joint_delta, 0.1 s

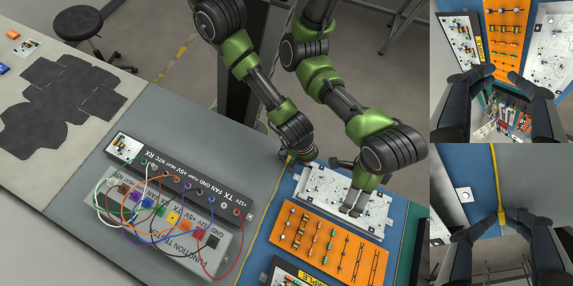R joints -71 33 34 24 -37 148, 232 333 23, -9 -10 -99, -1 -99 10, 15, tips 0 -16 145, 12 15 147, -12 15 147. L joints 42 -8 117 -19 -108 -48, 362 493 191, 46 19 -86, -89 12 -45, 20, tips 0 19 146, 12 -18 146, -12 -18 147. Torso joints 777. Base. Camera 612 238 796, -37 -21 -91, -47 88 -1

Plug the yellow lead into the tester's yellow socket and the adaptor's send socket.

R500517453518528479492t500505500i500495500m500495500 L500500500500500500499t500500500i500500500m500500500
